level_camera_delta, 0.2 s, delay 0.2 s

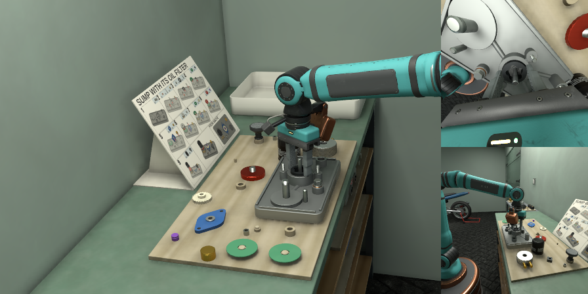R 140 707 1402, 0 100 0, -58 0 81, 49. Camera 788, -4 41 91, 100 10 0

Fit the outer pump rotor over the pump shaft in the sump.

R500501500500500500515
